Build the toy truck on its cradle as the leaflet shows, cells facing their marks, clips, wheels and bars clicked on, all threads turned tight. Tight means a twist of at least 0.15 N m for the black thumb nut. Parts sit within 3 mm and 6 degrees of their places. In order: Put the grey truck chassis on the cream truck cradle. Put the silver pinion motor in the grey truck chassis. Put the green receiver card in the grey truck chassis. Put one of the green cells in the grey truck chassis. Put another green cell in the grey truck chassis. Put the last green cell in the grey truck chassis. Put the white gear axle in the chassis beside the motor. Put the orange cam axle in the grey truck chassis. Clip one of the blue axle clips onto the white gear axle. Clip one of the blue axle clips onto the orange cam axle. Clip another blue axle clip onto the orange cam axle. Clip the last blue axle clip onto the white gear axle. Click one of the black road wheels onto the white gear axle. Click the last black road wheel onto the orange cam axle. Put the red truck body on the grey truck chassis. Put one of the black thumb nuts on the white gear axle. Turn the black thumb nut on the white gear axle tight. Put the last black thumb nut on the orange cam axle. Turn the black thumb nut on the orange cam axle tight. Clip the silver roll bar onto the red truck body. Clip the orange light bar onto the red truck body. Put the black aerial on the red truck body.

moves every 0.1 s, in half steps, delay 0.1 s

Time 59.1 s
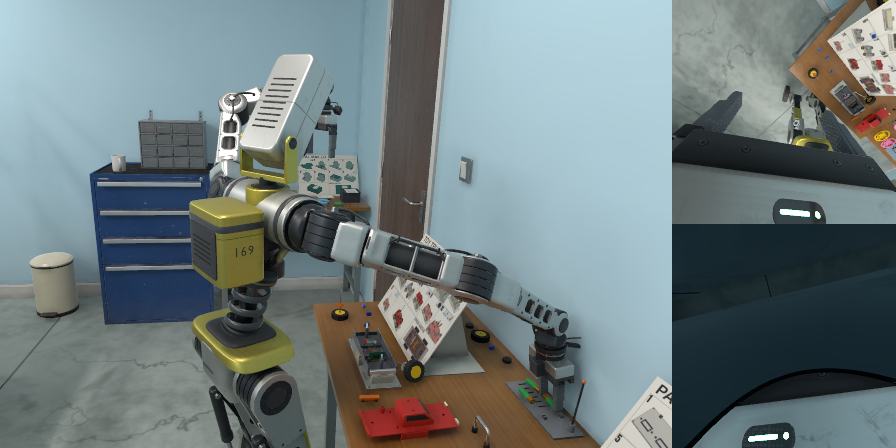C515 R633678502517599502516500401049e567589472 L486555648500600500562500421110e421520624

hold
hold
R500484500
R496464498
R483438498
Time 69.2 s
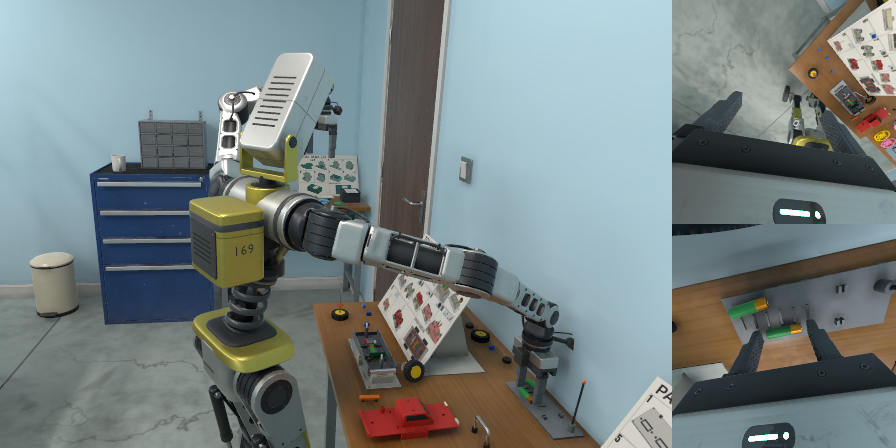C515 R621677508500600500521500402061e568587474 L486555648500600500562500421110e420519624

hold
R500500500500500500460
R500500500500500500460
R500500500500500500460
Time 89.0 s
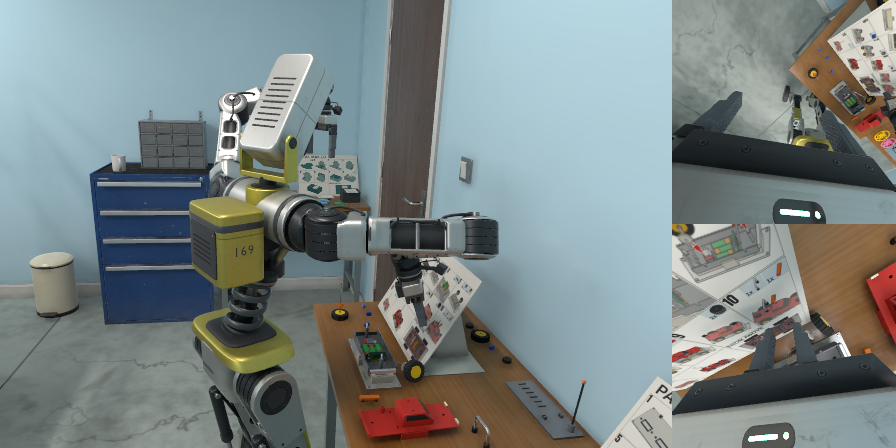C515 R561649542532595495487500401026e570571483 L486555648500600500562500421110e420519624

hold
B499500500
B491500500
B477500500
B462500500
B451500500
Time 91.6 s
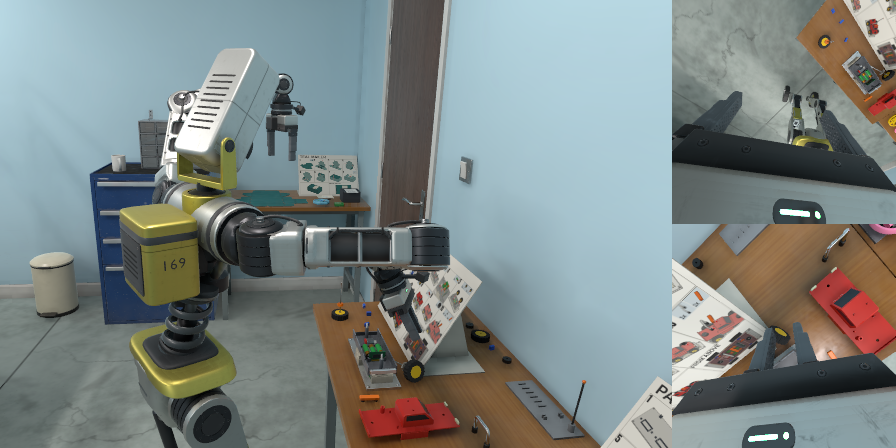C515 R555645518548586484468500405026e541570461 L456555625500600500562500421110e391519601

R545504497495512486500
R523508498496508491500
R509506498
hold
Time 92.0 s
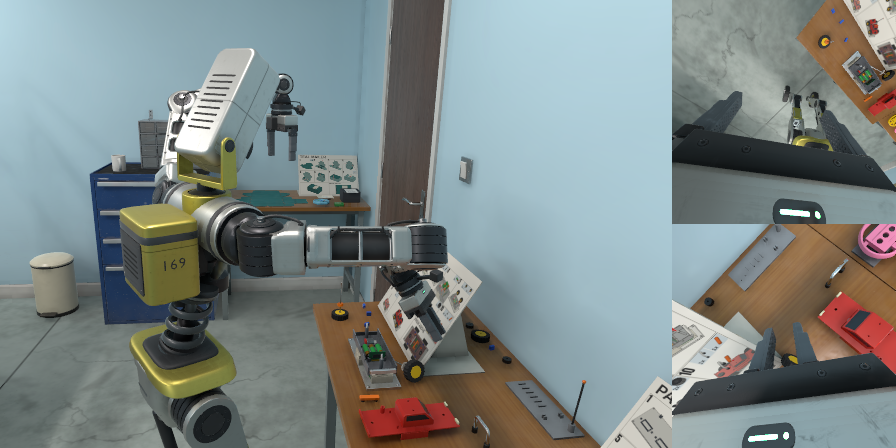C515 R567646517555579474458500409026e541571466 L456555625500600500562500421110e391519601

hold
hold
hold
R497504502501510502500
R492506503505522504500
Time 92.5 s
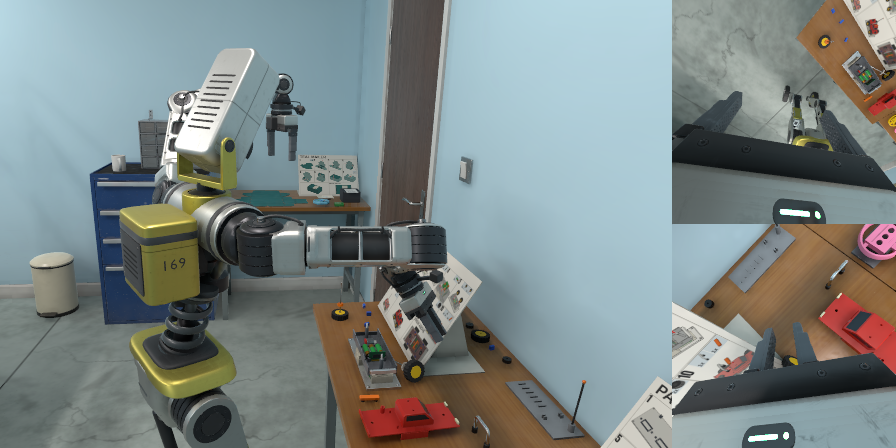C515 R567646517556579474458500409026e541571466 L456555625500600500562500421110e391519601

R486508505510536507500
R482512506514550509503
R480514507516558508500
R478514511518560507504
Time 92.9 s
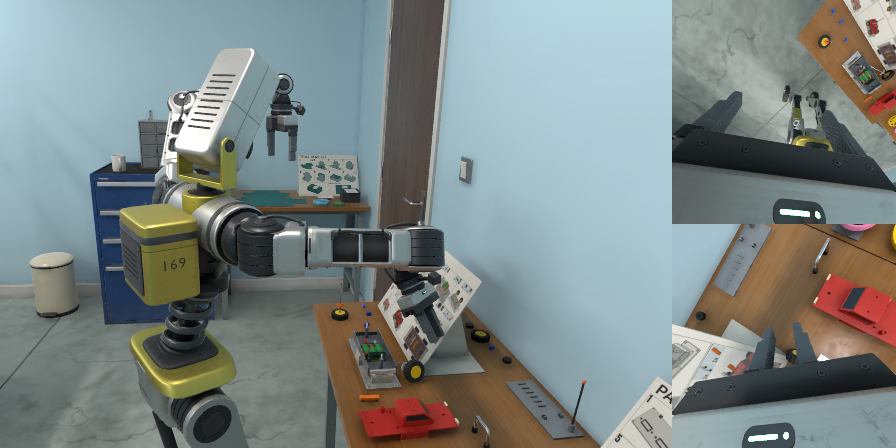C515 R564648518543584466435503424027e540574470 L456555625500600500562500421110e391519601

R478514511521560504500
R478514511521560502500e499510506
R481514512520560500500
R482514516522560499504
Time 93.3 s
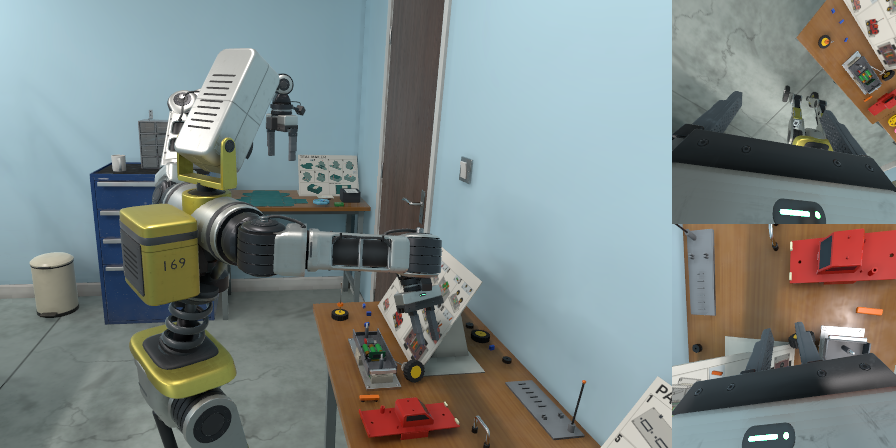C515 R560651520525590463410508457031e540578472 L456555625500600500562500421110e391520601

R481514514521560494500
R482514513520560493500
R485514514518558491500
R487514512516560488504
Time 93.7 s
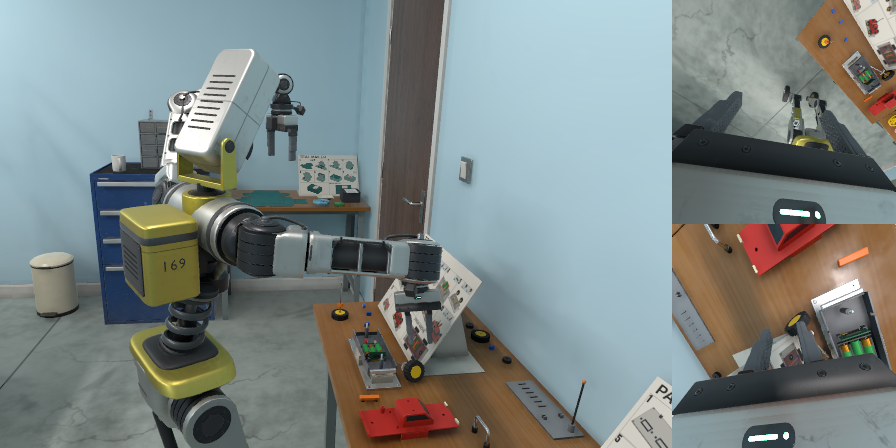C515 R556654523512595470401514504035e540581471 L456555625500600500562500421110e391520601

R487514512515560486500
R488516511514558485500
R492518509512558483500
R493520508510558483504
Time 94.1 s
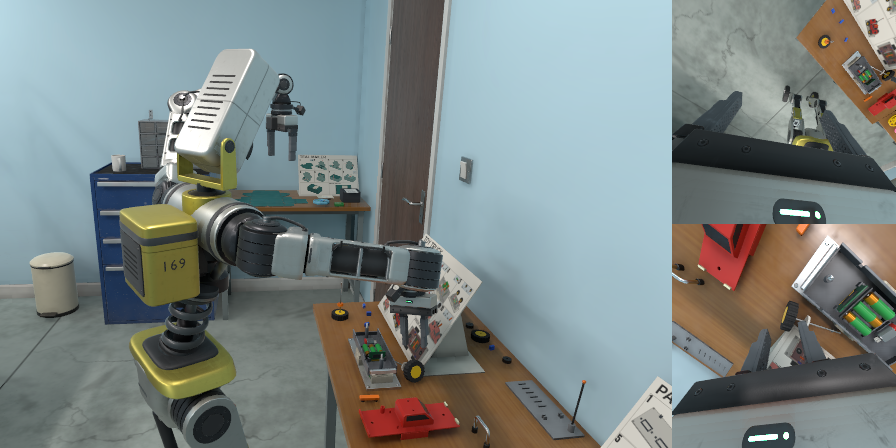C515 R553657526509597478418519554039e540583469 L456555625500600500562500421110e391520601

R495520506507552482500
R496518505504544485500
R498514501503530490500
R500510500501518494500
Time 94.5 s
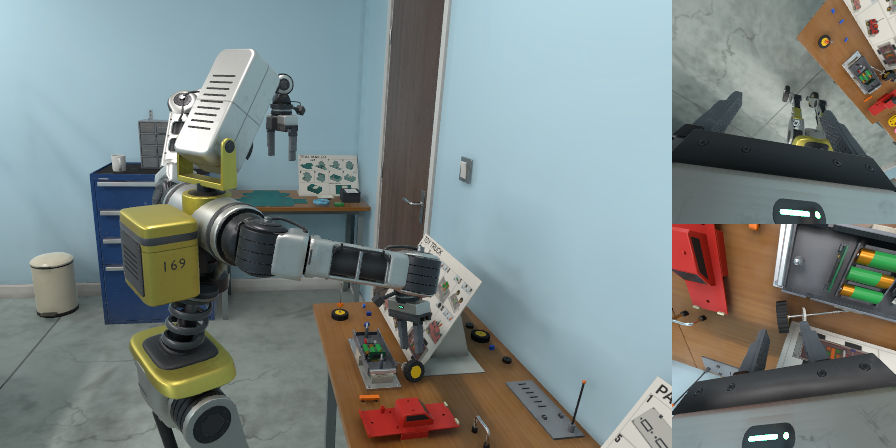C515 R552662527513597479449524582043e539586470 L456555625500600500562500421110e391520601

R502504499500508497500
hold
hold
R500500500500500500500
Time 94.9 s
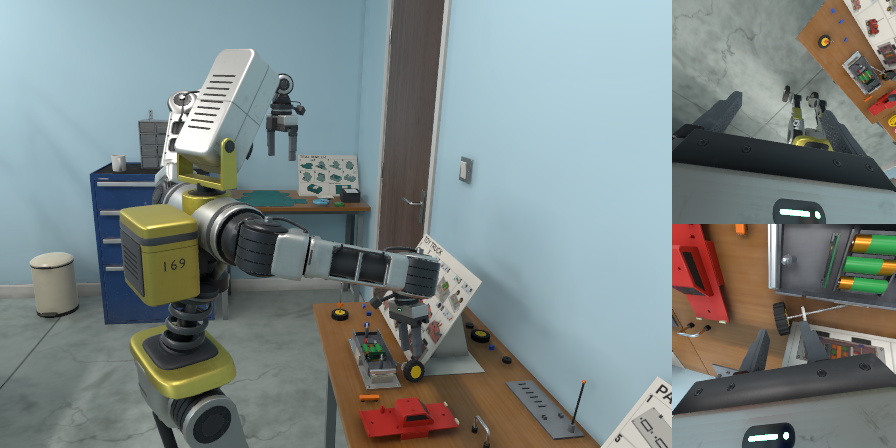C515 R552663527513597479456525587043e539587471 L456555625500600500562500421110e391520601

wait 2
R502508496500500500496
R505520494500500500494
R507528492
R505530494
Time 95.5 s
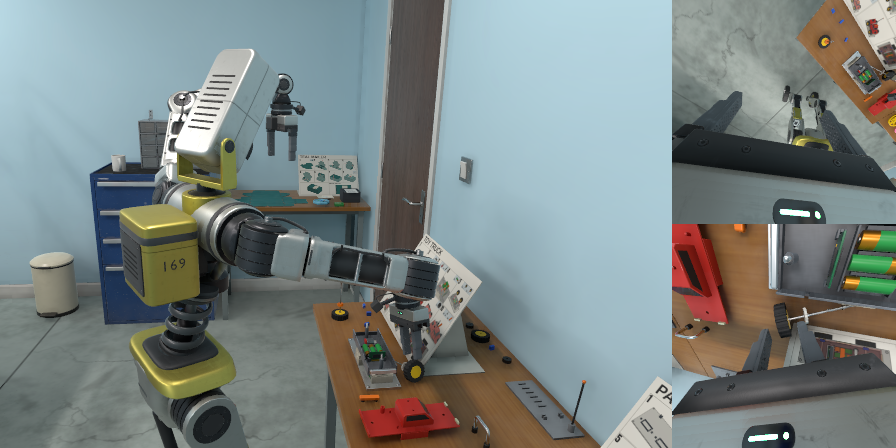C515 R552666526513597479457525587037e539588470 L456555625500600500562500421110e391520601

R505526494
R504520495
R500510497
hold
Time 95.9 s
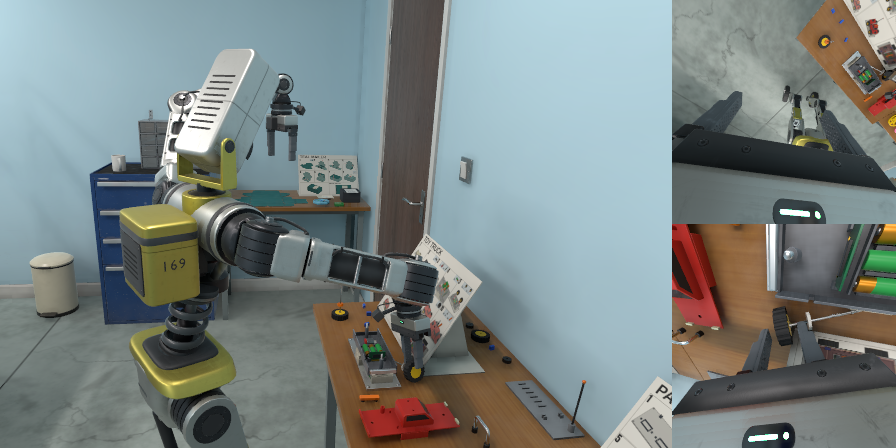C515 R553671525513597479456525587037e538591470 L456555625500600500562500421110e391520601

hold
R500500500500500500463
hold
hold
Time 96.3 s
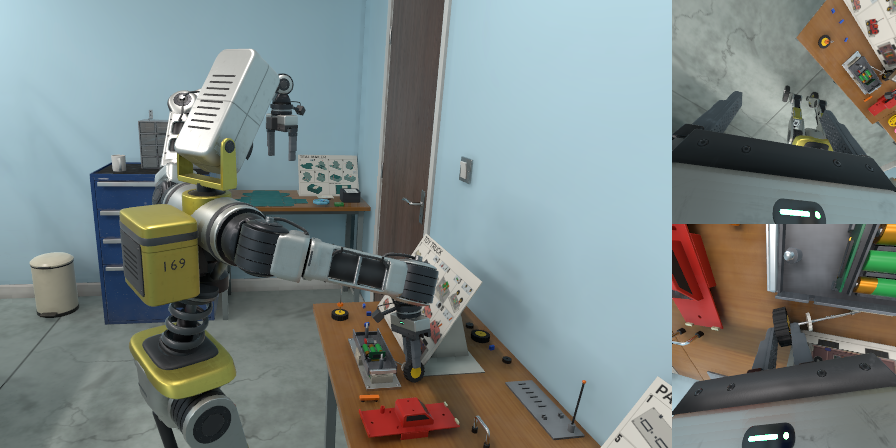C515 R553671525513597479456525587017e538591470 L456555625500600500562500421110e391520601

hold
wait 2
R500484500
R500464500
R500438500500498500500e508462491
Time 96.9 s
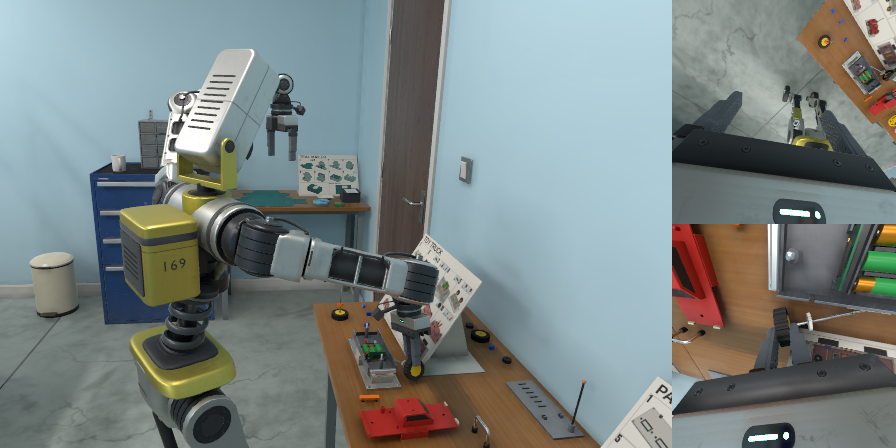C515 R553669525513597479456525587017e538590470 L457555625500600500562500421110e391520601

R500424503500496500500e508456491
R499430506501490502500
R497444512502484503500
R490458533504468505500
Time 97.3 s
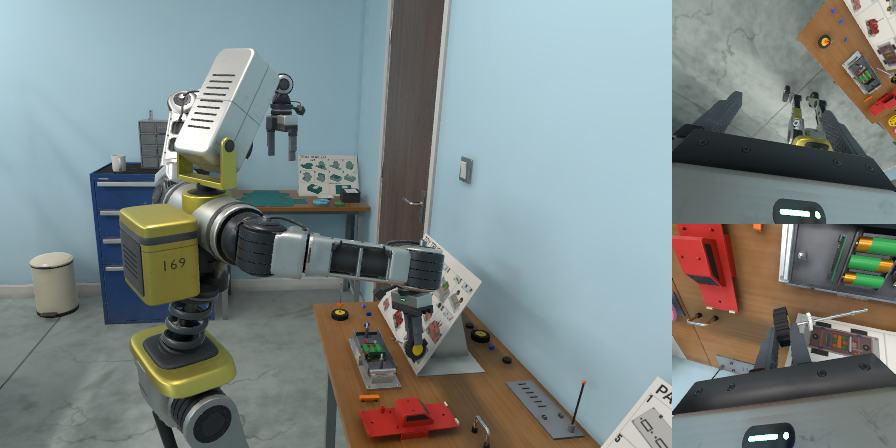C515 R553655526514597480453524585017e540582467 L456555625500600500562500421110e391519601

R481472554508450507500
R474484569507438510500
R473494575508434511500
R473502578507432512500
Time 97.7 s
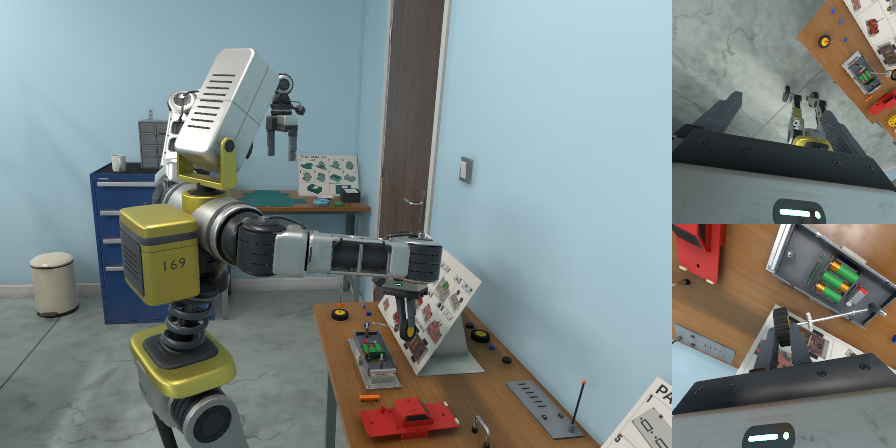C515 R549648536514598489425518564017e540580472 L456555625500600500562500421110e391519601

R471510574505432514500
R469518573505432514500
R473528568502434513500
R478542551500444510500
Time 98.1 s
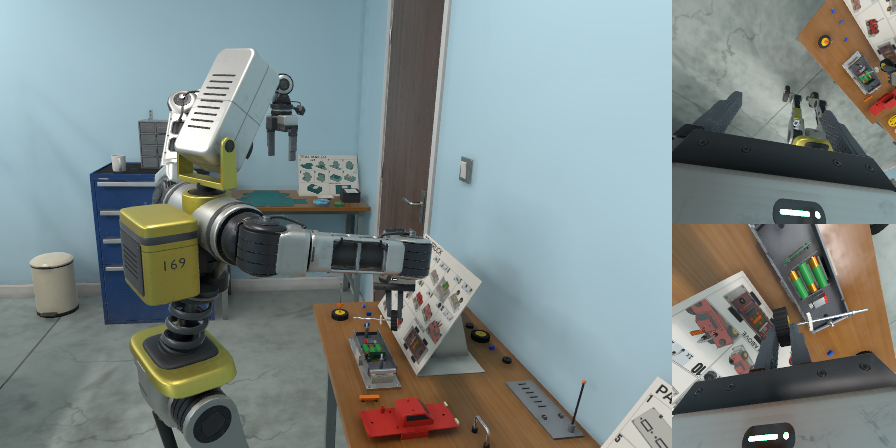C515 R542651555505600499401505512017e537582483 L456555625500600500562500421110e391519601

R485550534500458507500
R492544516501476504500
R498530504501490502500
R500516500500496500500
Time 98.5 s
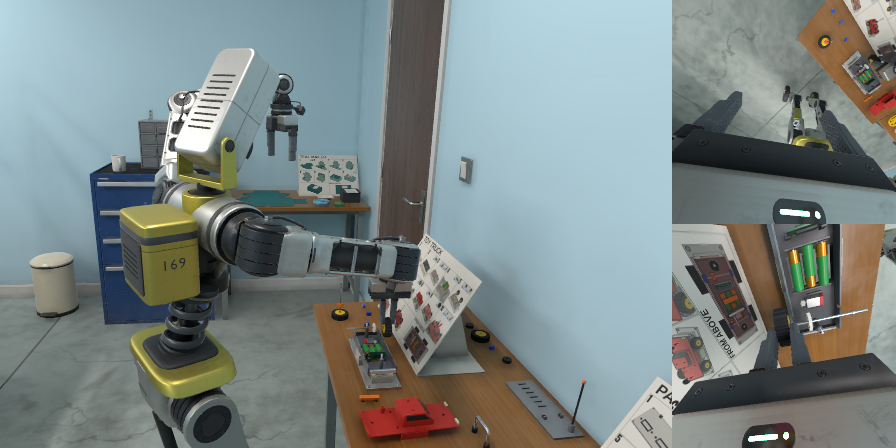C515 R539661561500600500401500485017e533588492 L456555625500600500562500421110e391519601

hold
hold
hold
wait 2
R499502498
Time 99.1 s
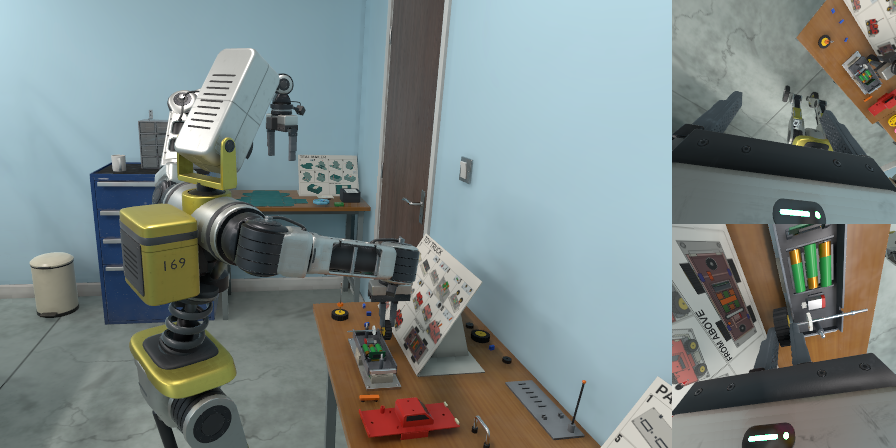C515 R539662561500600500401500484017e533589492 L456555625500600500562500421110e391519601

R499506498500500497500
R499508498
R502508499
R502508499
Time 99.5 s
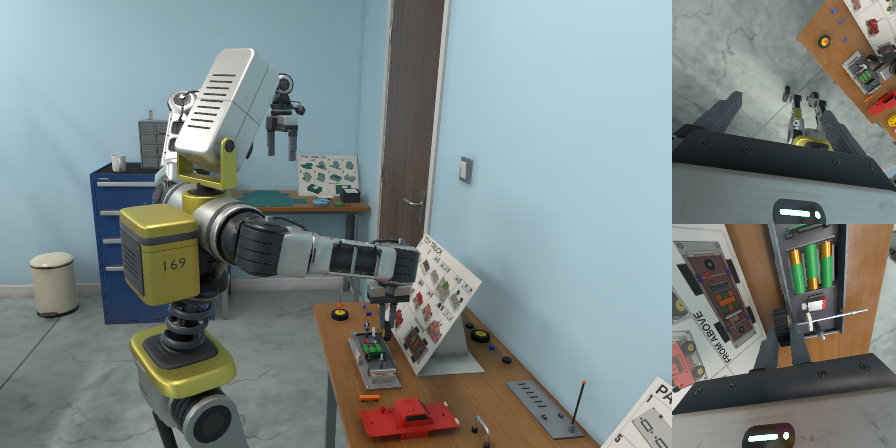C515 R539663561502600500401502484017e533589492 L456555625500600500562500421110e391519601

R500508500
R500508500
R500508500
R500508500
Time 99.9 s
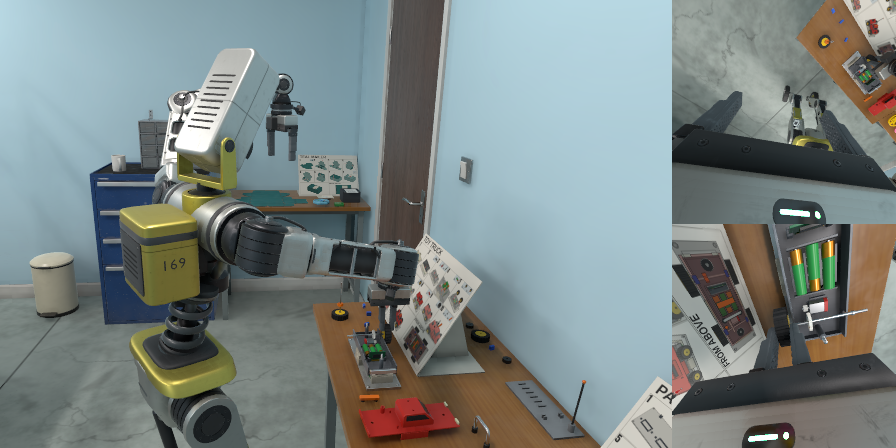C515 R539665561501600500401501484017e532590492 L456555625500600500562500421110e391519601

R500508500
R500508500
R500508500
R500508500
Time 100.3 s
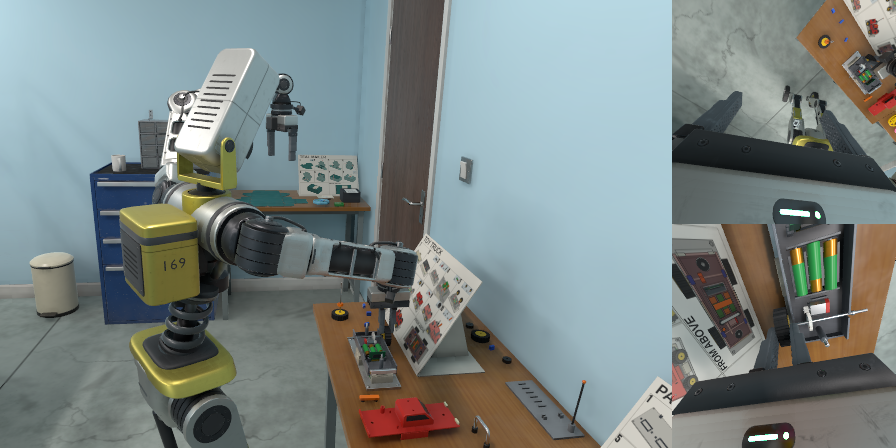C515 R539667561502600500401502484017e532591492 L456555625500600500562500421110e391519601

R500506500
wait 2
R500502500
R502500499500500500510
R502500499500500500507
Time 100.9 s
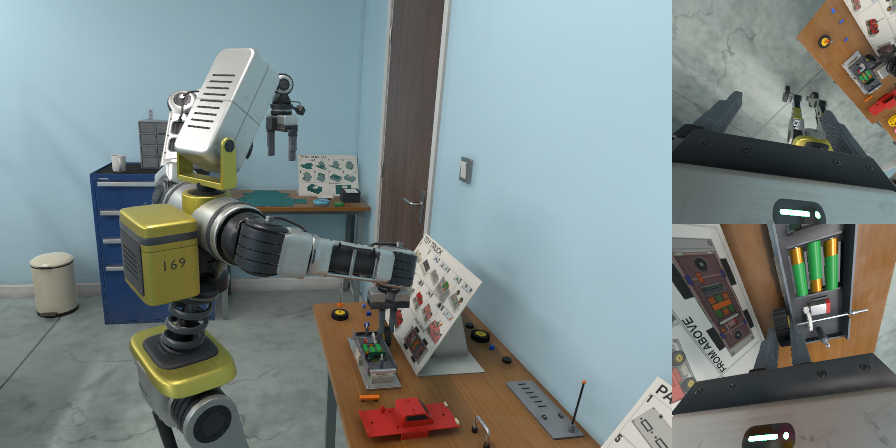C515 R539667561501600500401501484017e532592492 L456555625500600500562500421110e391519601

hold
hold
R500496500
R500484500
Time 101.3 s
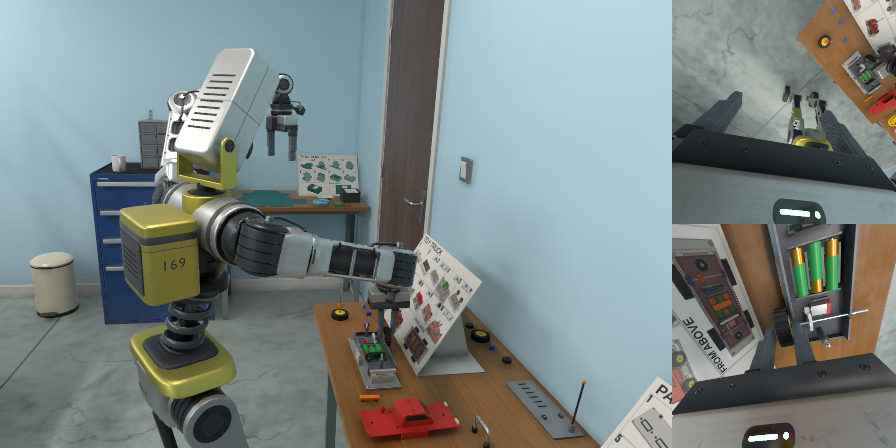C515 R539667561501600500401501484024e532592492 L456555625500600500562500421110e391519601

R500472500500502500500
R500466500497512500500
R500462500494524499500
R499454498490540500500
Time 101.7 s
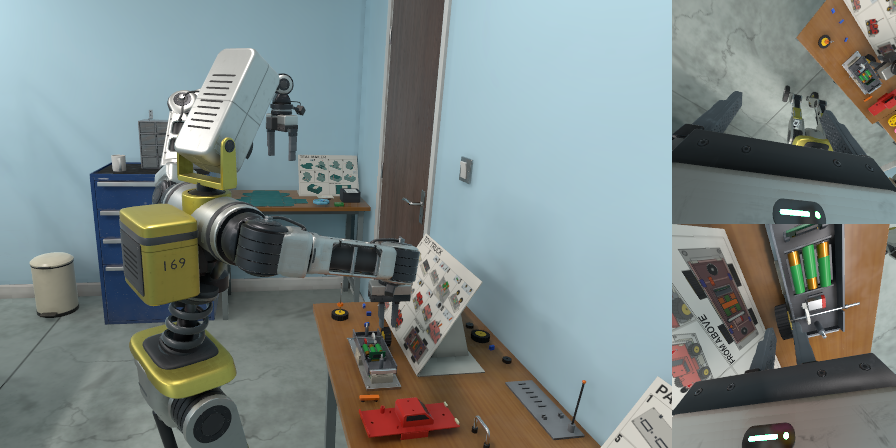C515 R539661561501600498400501490024e533589492 L456555625500600500562500421110e391519601

R496444498486556501500
R487444502484564502500
R473452508484566505500
R457464512484566509500
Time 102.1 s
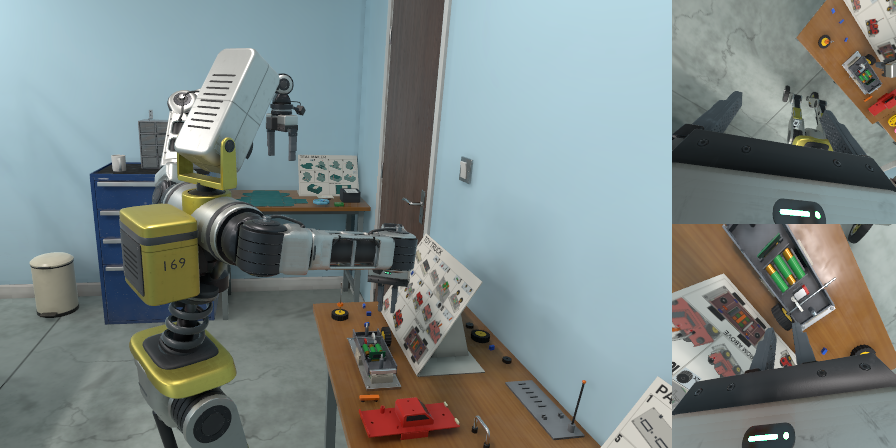C515 R537649561497599488406501533024e532584496 L456555625500600500562500421110e391519601

R443474520486566511500
R432482526486568511500
R423490530488568511500
R423494537490568513500
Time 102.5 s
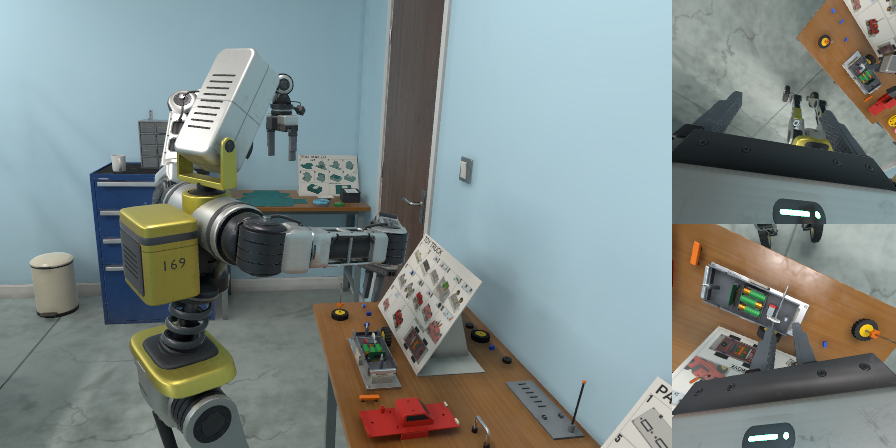C515 R524644566481597483434501575024e528583503 L456555625500600500562500421110e391519601

R429494545491566514500
R440494557495566516500
R454494569498568517500
R474494582499568516500
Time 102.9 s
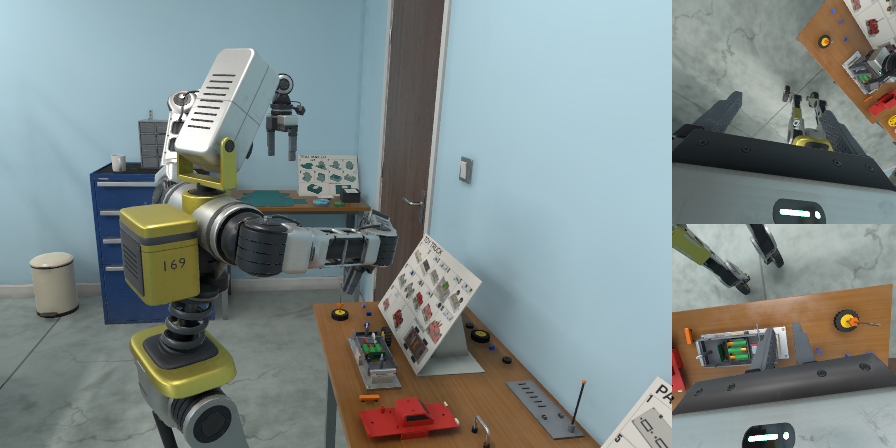C515 R509643577463593492480501598024e523585509 L456555625500600500562500421110e391519601

R489496593499568516500
R503498590502568516500
R508502581506566515500
R512508563510566513500
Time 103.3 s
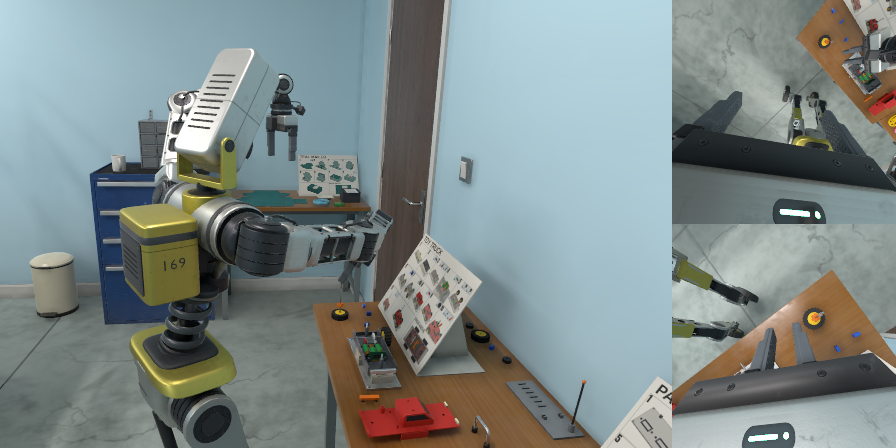C515 R507642596453587514532501595024e513586519 L456555625500600500562500421110e391519601

R510512547510566513500
R510514530510562510500
R509514518510554507500
R504512509508540507500
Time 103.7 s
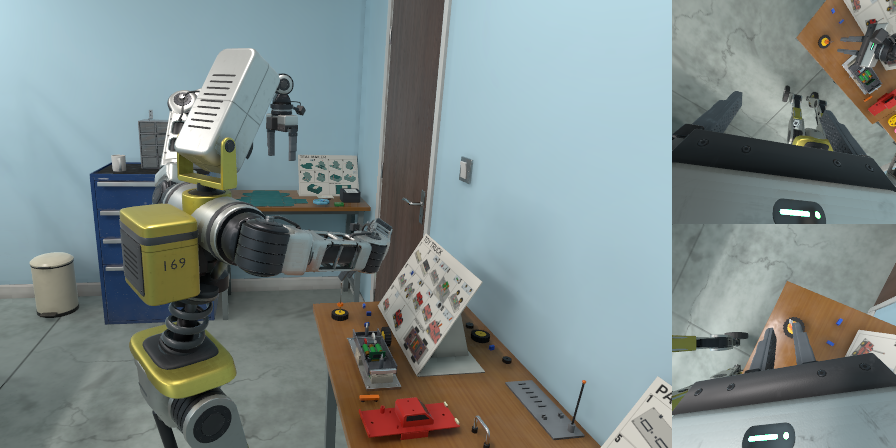C515 R509644606460581542572500569024e517591514 L457555625500600500562500421110e391519601

R502506503505524504500
R501504502503510500500
hold
hold
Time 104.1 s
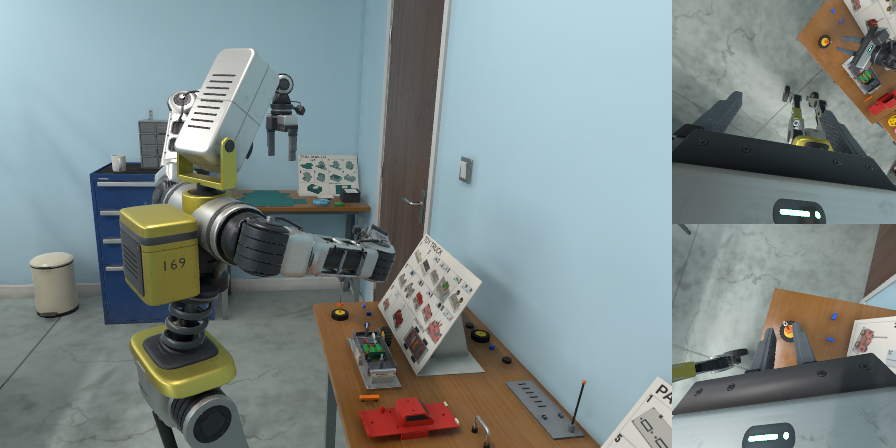C515 R509646607465579550582500557024e522594508 L456555625500600500562500421110e391519601

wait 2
R498508504
R494518512
R490526517
R489526518500502500500
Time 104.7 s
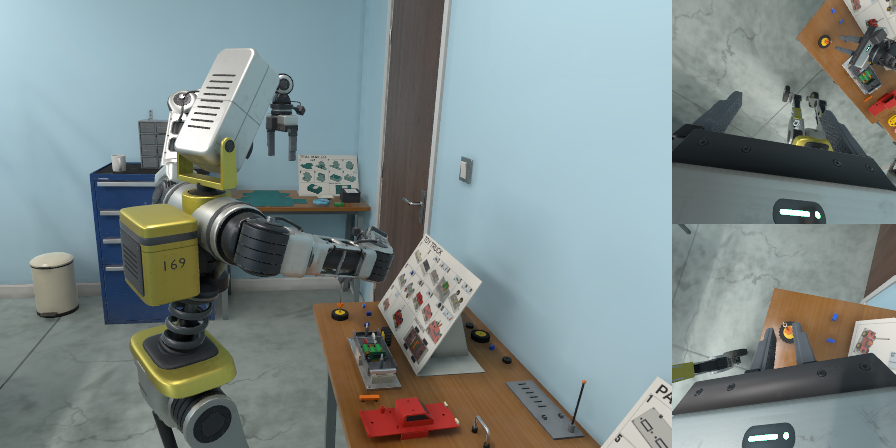C515 R509648608465579550582500557024e520595509 L456555625500600500562500421110e391519601

R491522514
R494516509
R496510505
hold
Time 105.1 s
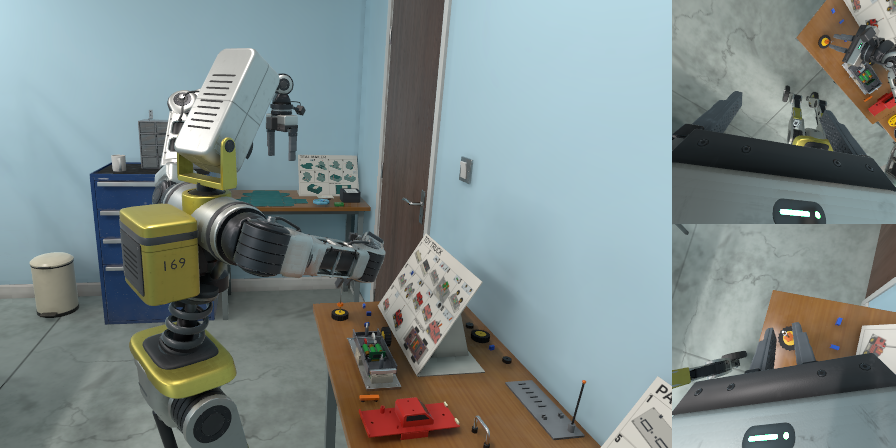C515 R507653611465579551582500557024e516597513 L456555625500600500562500421110e391519601

hold
R500500500500500500476
hold
hold
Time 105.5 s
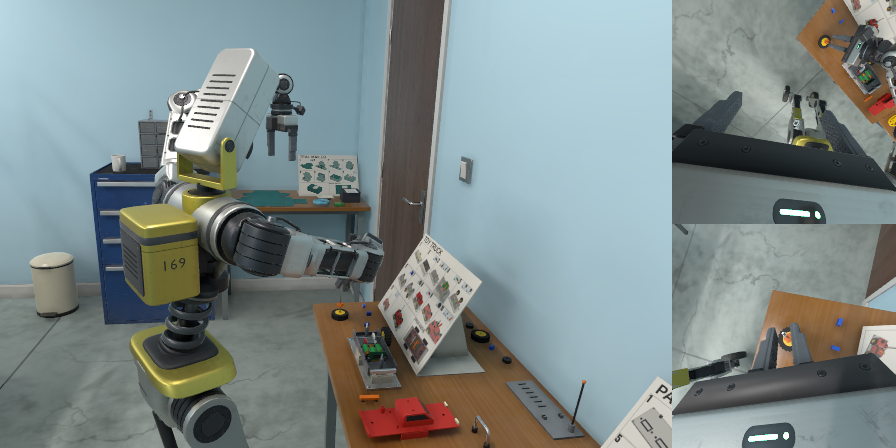C515 R506653611465579551582500557003e515597513 L456555625500600500562500421110e391519601

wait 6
R501498502
hold
hold
hold
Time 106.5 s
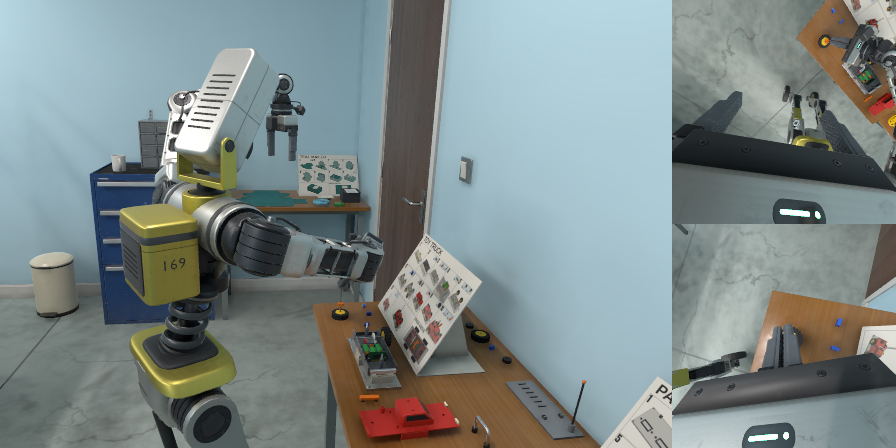C515 R507653612465579551582500557003e515597514 L456555625500600500562500421110e391519601

R500484500
R500466500
R502444499
R502432496500498500500
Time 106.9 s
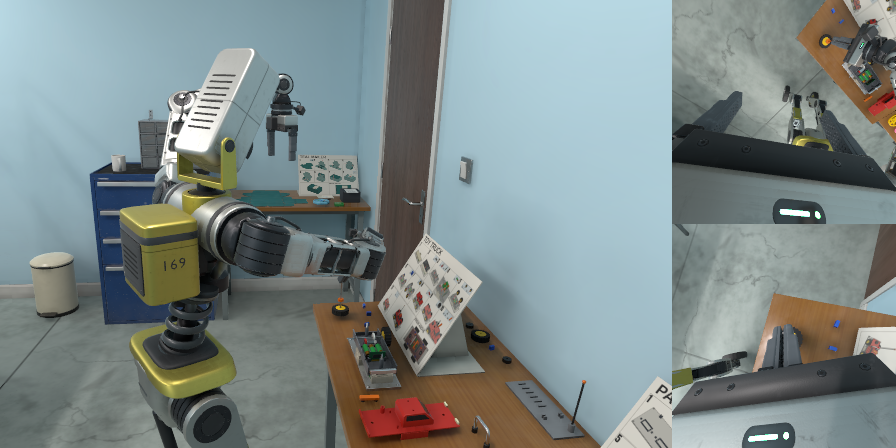C515 R506648612465579551582500557003e516595513 L456555625500600500562500421110e391519601

R508436484495494496500
R515450466486488491500
R529466438476478481500
R543480413467468472500
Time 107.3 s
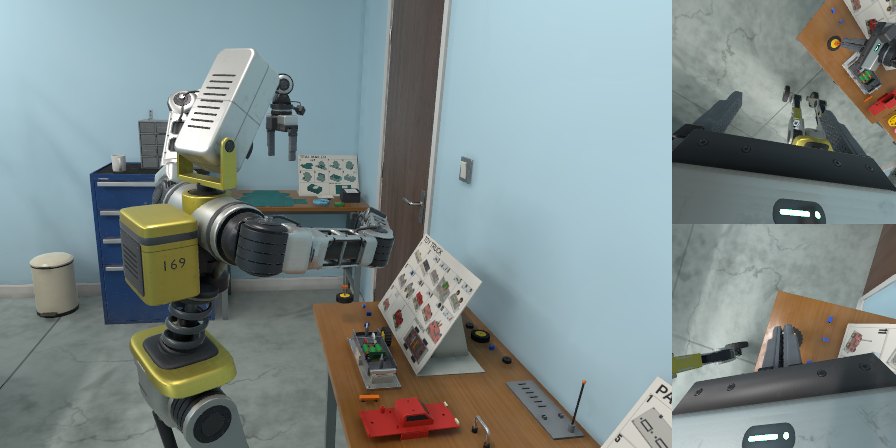C515 R509635606467584542578500562003e521587511 L456555625500600500562500421110e391519601

R552494399464462465500
R554504392463460460500
R550508390465460456500
R542506389469460451500
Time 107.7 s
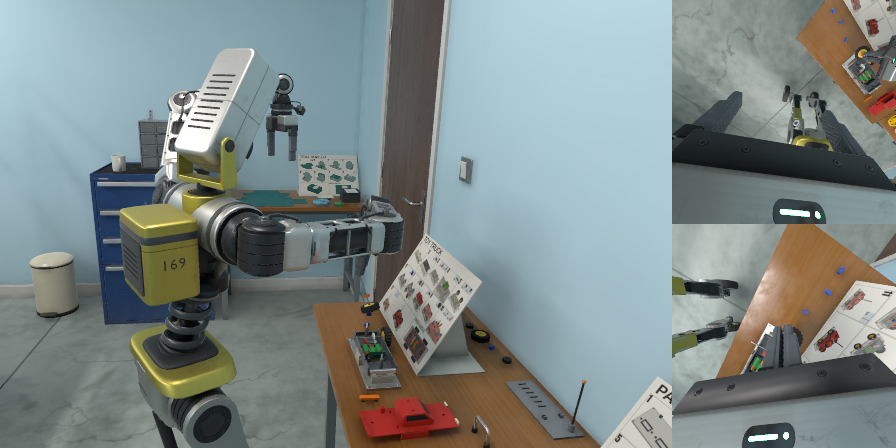C515 R520634584486598511558499582003e526577507 L456555625500600500562500421110e391519601

R531506387472458449500
R519504388475458449500e524454452
R506502391481460447500e518450457
R494502395485462446500e510458467
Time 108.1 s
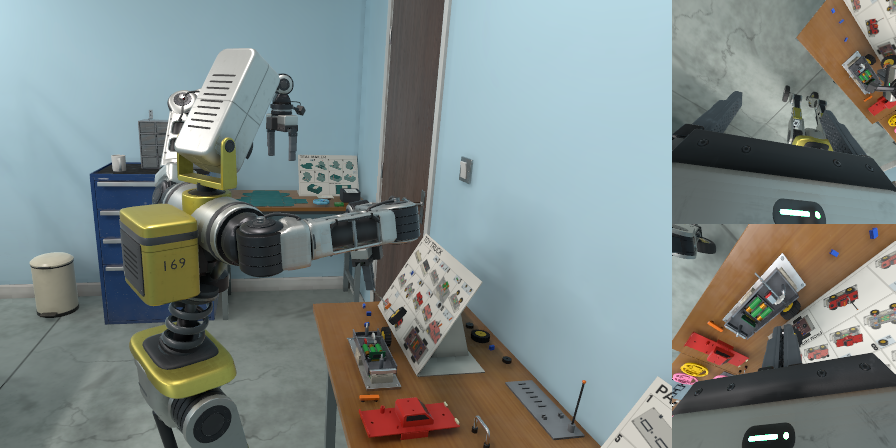C515 R526635559524597493529499596003e532568496 L457555625500600500562500421110e391519601

R482506399488462447500e506472478
R474514405492464449500e501482494
R474534415495468454500e493508518
R475554429499470458500
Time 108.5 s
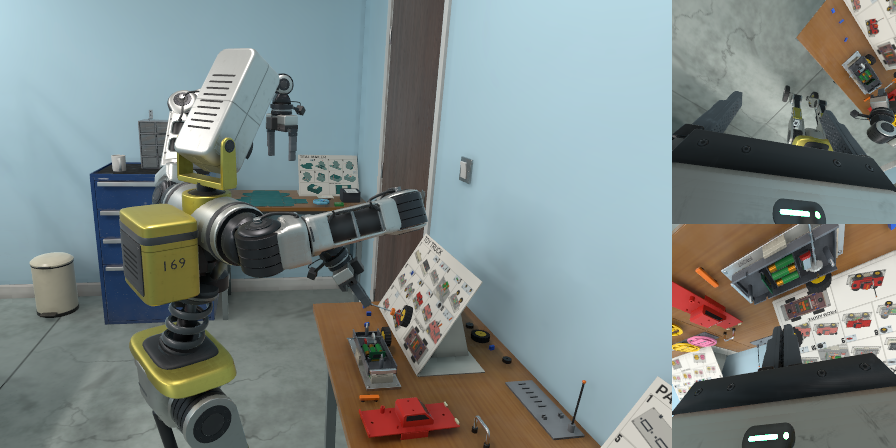C515 R522637538562579500501499600003e534561491 L456555625500600500562500421110e391519601

R479576448502476469500
R486590465502484479500
R492590479500490487500
R496580491502494493500
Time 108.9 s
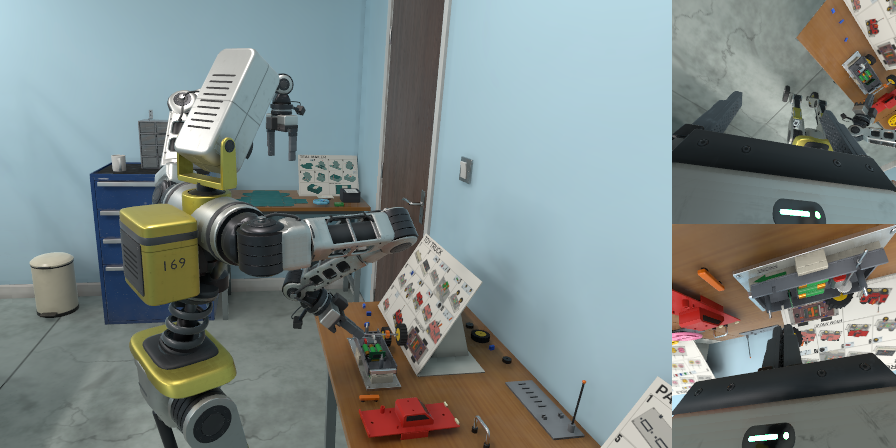C515 R519654527576564511485500599003e531573499 L456555625500600500562500421110e391519601

R498560497500498497500e493560498
R497536500e498542491
R499516498
R500504500
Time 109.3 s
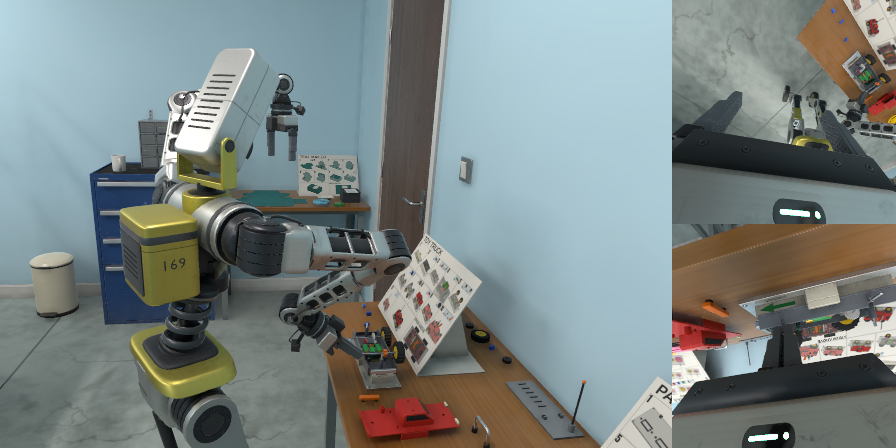C515 R518666526577562513484500599003e529586501 L456555625500600500562500421110e391519601

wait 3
R500502500
R500504500500498497500
R500506500
R500508500500500497500
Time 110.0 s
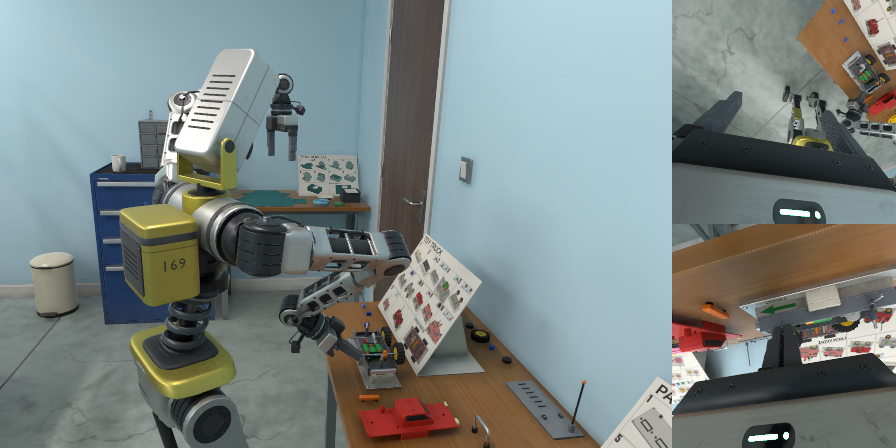C515 R518666526578561513483500599003e529587501 L456555625500600500562500421110e391520601

R500508500
R500508500
R500510500
R500510500
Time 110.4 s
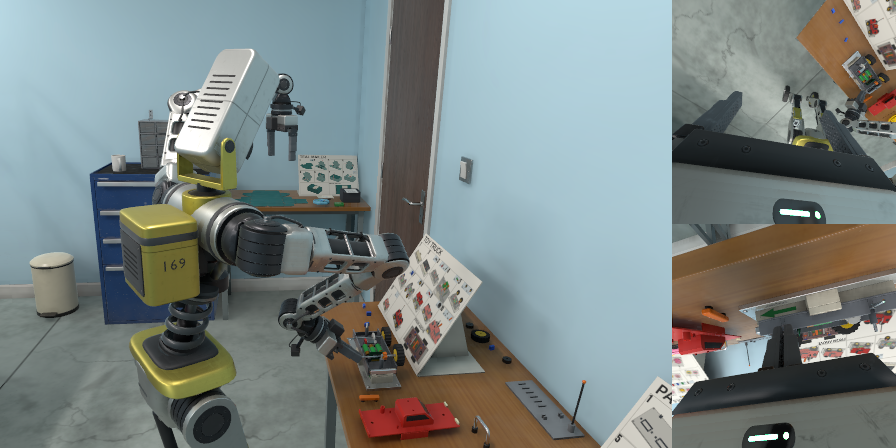C515 R518668526578561513483500599003e528589501 L456555625500600500562500421110e391520601

R500508500
R500508500
R500508500
R500510500
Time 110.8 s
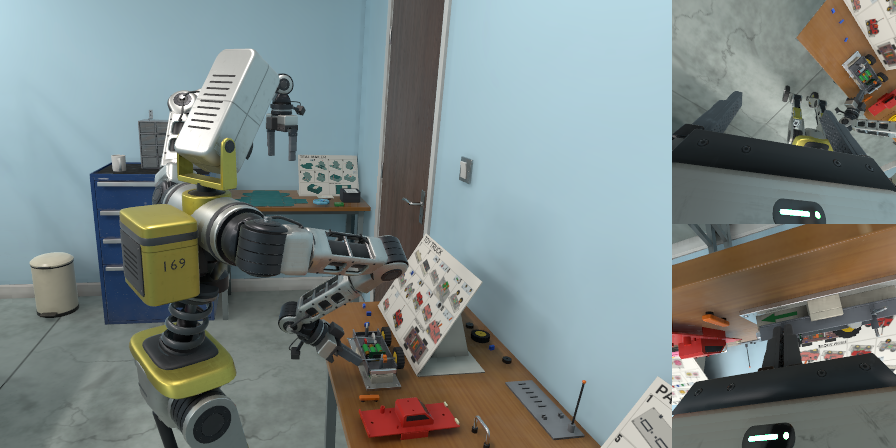C515 R518670526578560513483500599003e527590501 L456555625500600500562500421110e391520601

R500508500
hold
hold
R500502500500500503515
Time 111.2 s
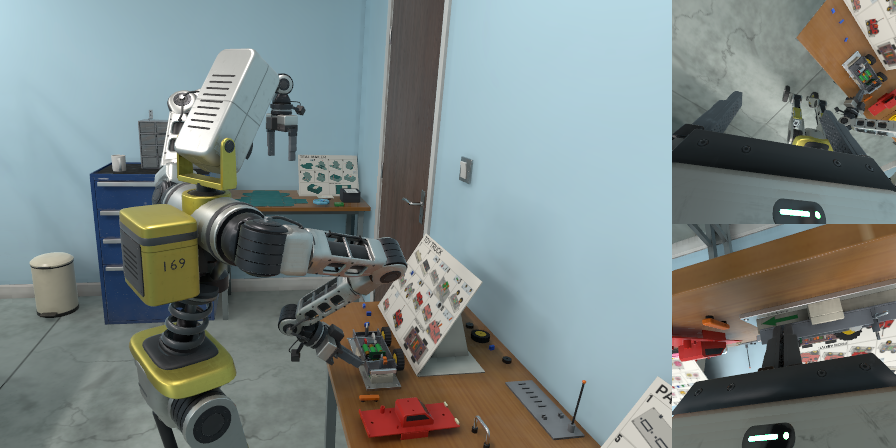C515 R518671526579560514483500599003e527592501 L456555625500600500562500421110e391520601

hold
hold
R500500500500500500500
R500492500
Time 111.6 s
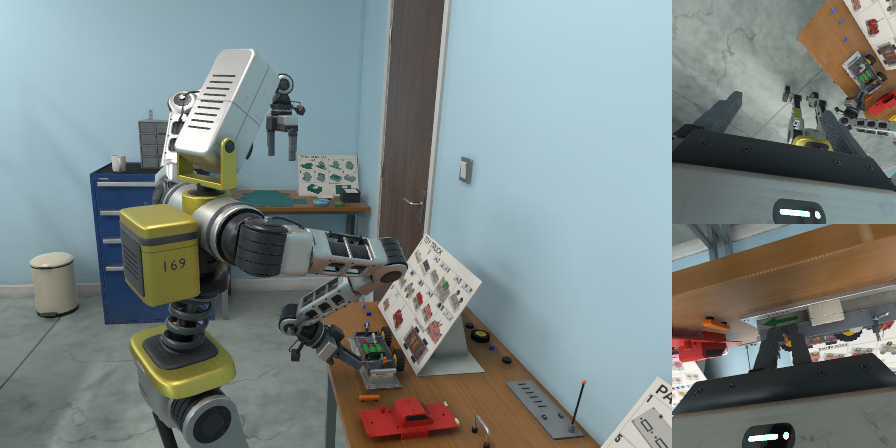C515 R518672527578561513483500599018e527591501 L456555625500600500562500421110e391520601

R500482500
R500466500500502503500
R499450498499508506500
R499434496500516513504e520448480
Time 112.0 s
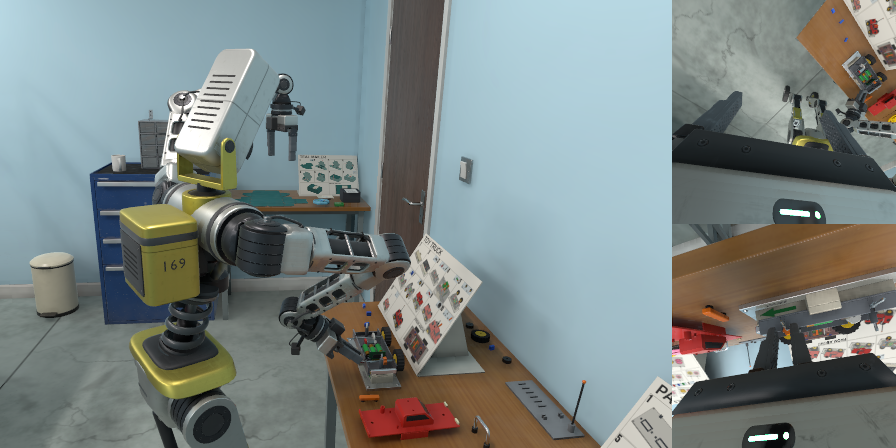C515 R518666526577562512485500599018e528588500 L456555625500600500562500421110e391520601

R498422494498526521500e526436468
R495426494500534530507
R492440493502540536500
R491462494503542538503
